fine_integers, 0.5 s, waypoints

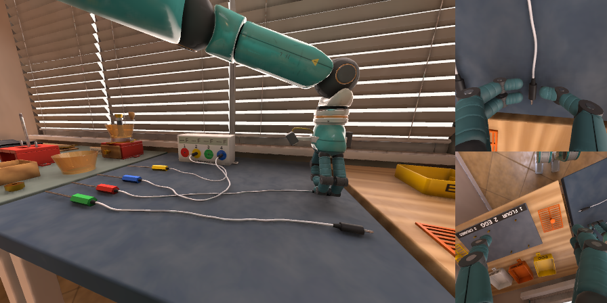R 445 -222 259, 0 0 -100, 0 100 0, 126, tips 0 -75 146, 12 74 147, -12 74 147. L 552 77 13, -1 0 -100, 93 38 -1, 23, tips 0 20 130, 12 -20 131, -12 -19 131. Base. Head 37 12. Camera 171 55 170, 79 58 -21, 60 -80 0
44461,-22211,25932,-31,-31416,-12,12610,0,-7488,14559,1151,7362,14674,-1152,7362,14674,55233,7652,1309,-17497,-25992,75,2281,0,2042,12978,1152,-1962,13099,-1151,-1935,13060,0,0,0,6375,2074

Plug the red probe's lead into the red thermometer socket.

44447,-22206,25947,-31,-31418,-13,12610,0,-7487,14559,1152,7360,14675,-1151,7361,14675,55337,7620,-150,-17469,-26026,60,1105,0,1442,12978,1152,-1280,13104,-1152,-1435,13060,13,6,-2,6373,2074
